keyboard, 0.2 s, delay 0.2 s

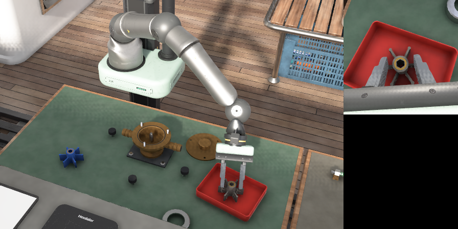R 193 1034 854, -8 75 -65, -99 0 12, 44. Camera 1081, 1 66 75, 100 -1 0

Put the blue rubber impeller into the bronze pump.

> a35 r10 w8 e3
